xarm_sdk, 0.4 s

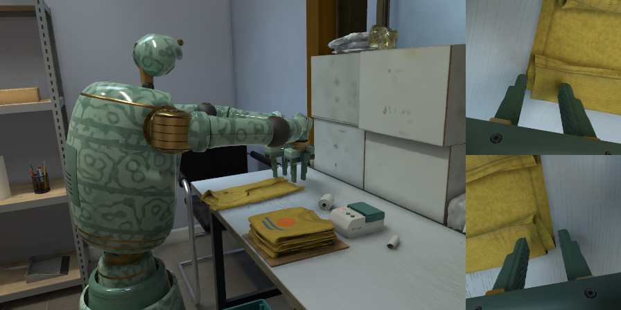R 661 -63 793, 1 8 -100, 100 0 1, 35. L 656 50 787, -1 -6 -100, -100 1 1, 37. Base. Camera -205 -1142 1228, 46 85 -24, 87 -49 -6
right.set_servo_cartesian([660.7, -62.9, 793.3, 179.4, -4.5, 90.1])
right.set_gripper_position(271)
left.set_servo_cartesian([655.9, 49.7, 786.7, 179.4, -3.6, -90.4])
left.set_gripper_position(284)
base.move(0.0, 0.0, 0.0)

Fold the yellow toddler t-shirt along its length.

right.set_servo_cartesian([658.3, -62.8, 775.6, 179.5, -4.5, 89.6])
right.set_gripper_position(294)
left.set_servo_cartesian([660.9, 50.5, 770.0, 179.6, -3.6, -90.4])
base.move(0.0, -0.1, 0.0)
